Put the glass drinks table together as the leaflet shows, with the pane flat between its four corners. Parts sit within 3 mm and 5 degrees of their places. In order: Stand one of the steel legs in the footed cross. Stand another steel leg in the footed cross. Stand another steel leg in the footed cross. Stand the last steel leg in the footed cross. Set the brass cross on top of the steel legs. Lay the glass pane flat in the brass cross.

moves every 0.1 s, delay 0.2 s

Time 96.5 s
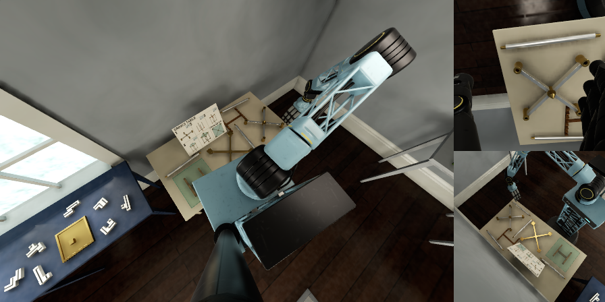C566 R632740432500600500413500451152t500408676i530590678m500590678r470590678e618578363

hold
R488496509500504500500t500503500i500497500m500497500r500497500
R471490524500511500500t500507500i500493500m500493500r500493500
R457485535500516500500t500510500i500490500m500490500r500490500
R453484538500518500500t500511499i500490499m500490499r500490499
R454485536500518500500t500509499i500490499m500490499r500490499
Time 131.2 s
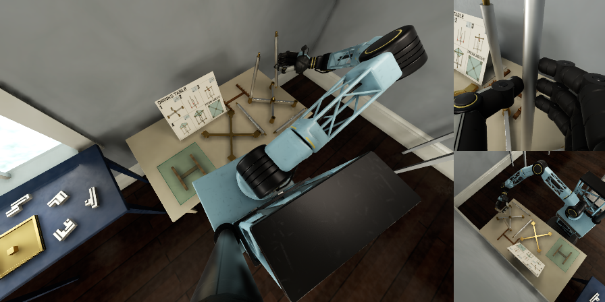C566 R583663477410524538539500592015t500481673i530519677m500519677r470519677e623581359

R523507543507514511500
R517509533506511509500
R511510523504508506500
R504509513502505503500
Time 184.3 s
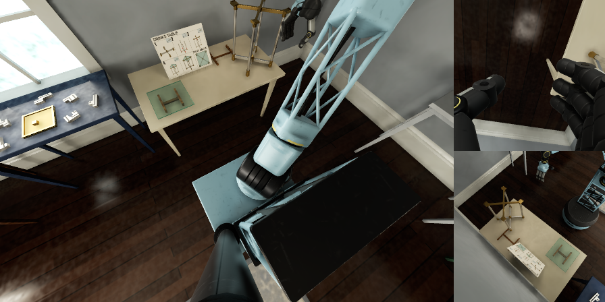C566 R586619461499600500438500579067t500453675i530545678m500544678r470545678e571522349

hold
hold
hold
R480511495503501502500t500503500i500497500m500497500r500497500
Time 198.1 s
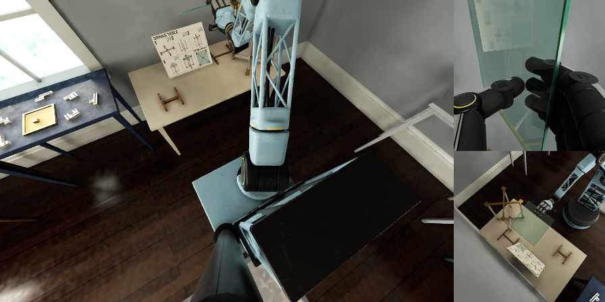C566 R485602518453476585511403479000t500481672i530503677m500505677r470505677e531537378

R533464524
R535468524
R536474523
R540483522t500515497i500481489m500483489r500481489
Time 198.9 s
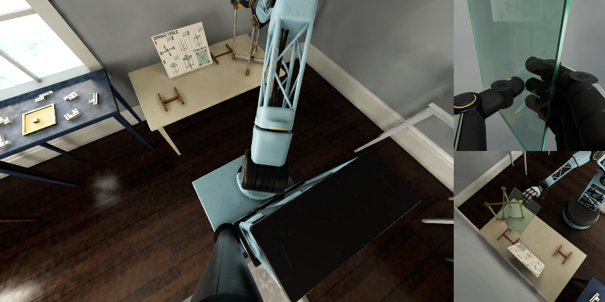C566 R516585538453476585512403479000t500481672i530503677m500505676r470505677e543541380

R547503522
R548503521
R547504521
R547503521m500482489
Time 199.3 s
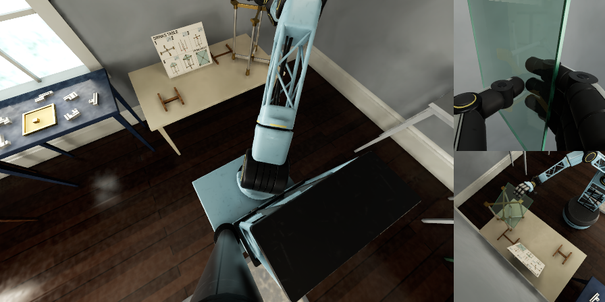C566 R536588548452476585512403479000t500481672i530503677m500505676r470505677e552551387

R547503522
R547504521
R544505519
R537508516
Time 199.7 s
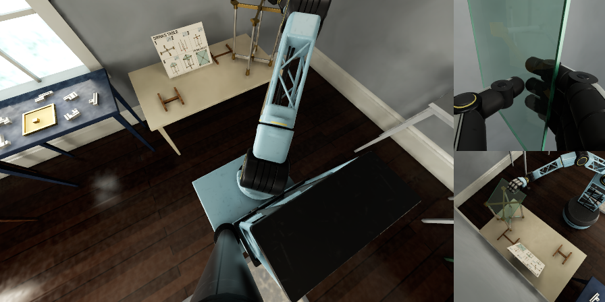C566 R555591557452476585512403480000t500481672i530503677m500505676r470505677e560566393

R529510513
R518513508m500481488r500481488
R508512504
R501508500
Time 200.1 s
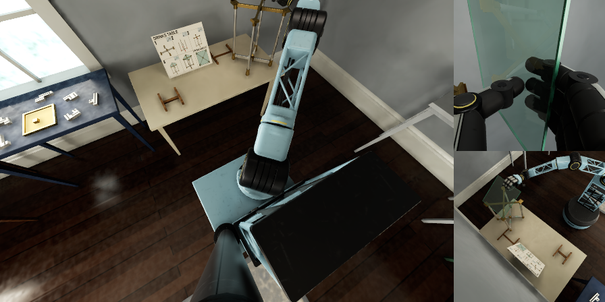C566 R568597563452477585511403480000t500481672i530503677m500504676r470505677e566580398

R499504499
R499500499
hold
hold
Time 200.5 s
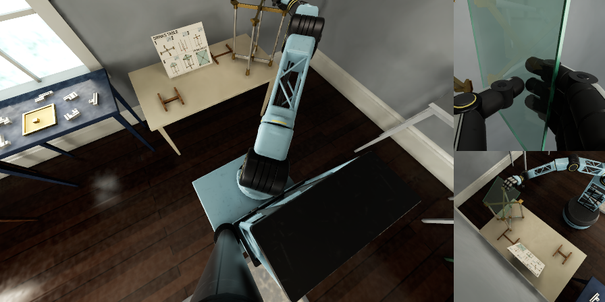C566 R569600563453476585512403479000t500481672i530503677m500504676r470505677e567582399

hold
hold
R499496499
R499495499
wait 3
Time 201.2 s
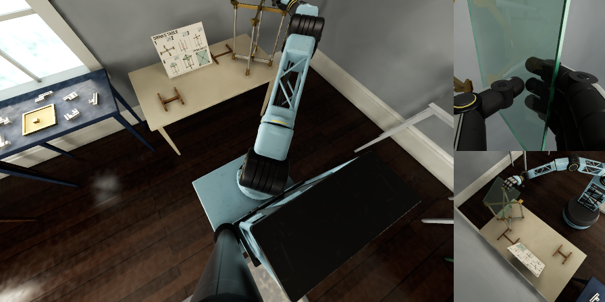C566 R569600563453476585512403479000t500481672i530503677m500504676r470505677e567582399

R501509498502500504500
R502520498501500506500
R502523499501500506500
R500514501
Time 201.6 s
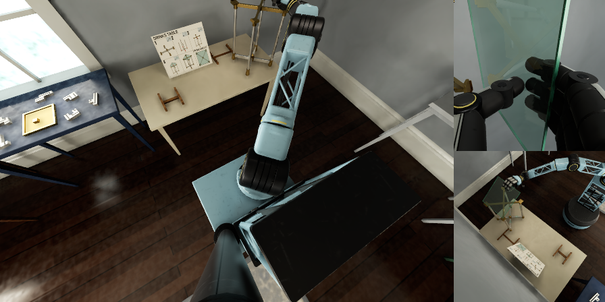C566 R569602563453476585514403480000t500481672i530503677m500504676r470505677e567583399

R500505501
R503501502
R506499503
R506498503503501501500
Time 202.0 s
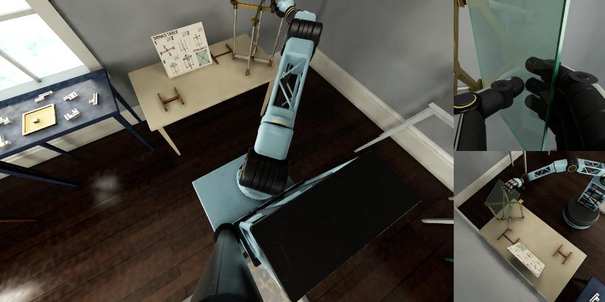C566 R570609563454476585516403481000t500481672i530503677m500504676r470505677e568587400

R502500502503501500500
R497501501504501499500
R494500501504500499500
R491499503504500500500
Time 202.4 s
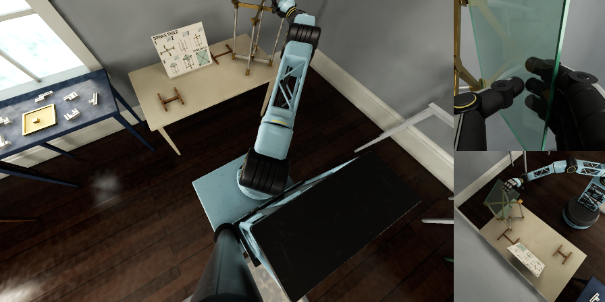C566 R572610564454476585515403480000t500481672i530503677m500504676r470505677e568590401

R490498507
R489498509
R493501506501500500500
R498505501500500500500
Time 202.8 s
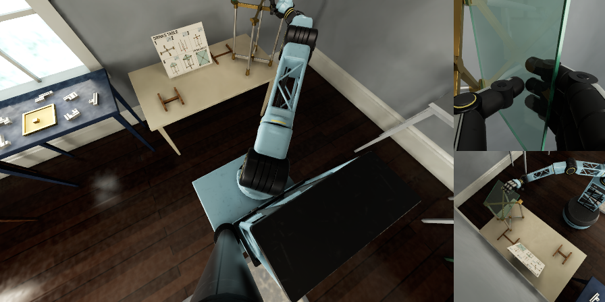C566 R568611567454475585513403479000t500481672i530503677m500504676r470505677e566594402

R502509497499501499500
R502514496498501499500
R502515495497500498500e503492496
R502516495496500498500e503492496
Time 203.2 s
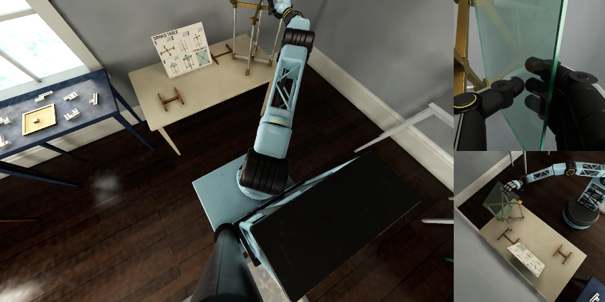C566 R567614567454479586511402482000t500481673i530503677m500504676r470504677e566593402

R503517495496500497500e501494496
R502520496495500497500t500517495m500482488r500483490e499498497
R501517497496500498500e498499498
R501515498496500498500e498499499
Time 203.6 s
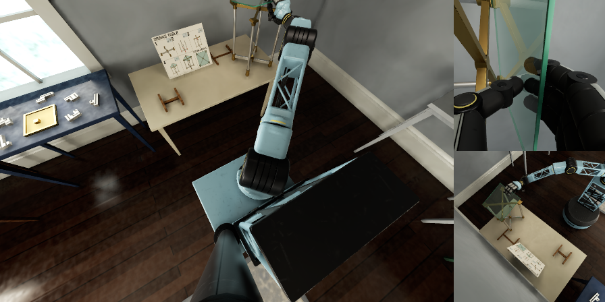C566 R568623565453486587507401488000t500479674i530501677m500502675r470502675e567591402

R501514498496500498500e498500499
R501512499497500498500e498501499
R500509499498500499500t500520493m500485490e499501499
R500506499499500499500e499500499
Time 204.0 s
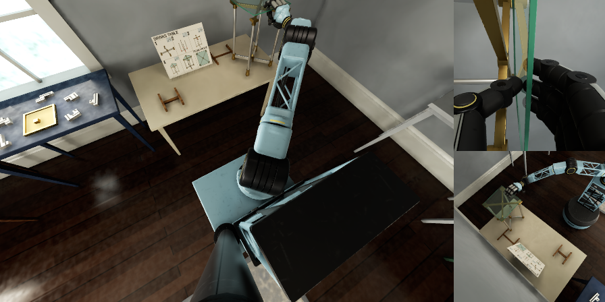C566 R569630564453494588504400495000t500478674i530500676m500501674r470501675e566591402

R500506499499500499500e499501499
R501505498499500499500
R501502497
R502502496
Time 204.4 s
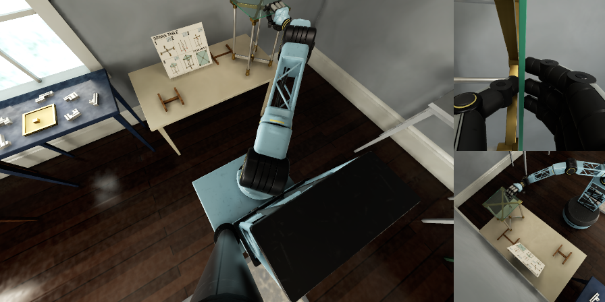C566 R569633564453496588502400497000t500477675i530499675m500500673r470500674e566591402

R502502496
R502502495
hold
Ri500485491m500487492r500487493
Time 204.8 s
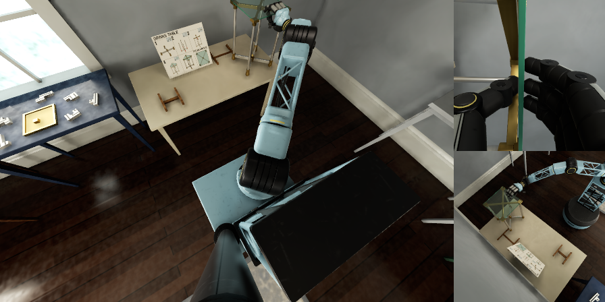C566 R570633563453497588502400497000t500478675i530500676m500500673r470500675e566589402

hold
hold
R501502500498499499500t500516495i500489493m500490494r500490494
Rt500505499i500496498m500496498r500496498
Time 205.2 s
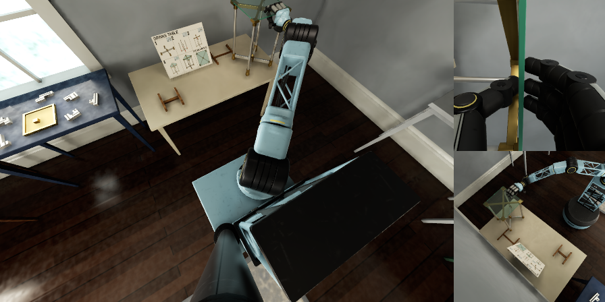C566 R570633562453497588502400498000t500478675i530500676m500500673r470500675e567589401

R500502500499500499500t500499500i500499500m500500499r500500499
Ri500501500m500501500r500501500
Rt500499500
R500502501t500499500
